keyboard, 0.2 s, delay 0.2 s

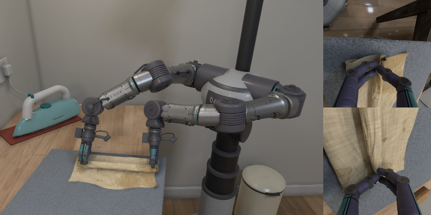R -218 509 672, -12 91 -40, -6 -41 -91, 0, tips 0 -2 93, 8 5 96, -8 6 96. L -3 510 663, -2 91 -41, -5 -41 -91, 0, tips 0 5 94, 8 -4 95, -8 -3 95. Camera 1386, 2 42 91, 100 -5 0

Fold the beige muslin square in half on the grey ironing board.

-
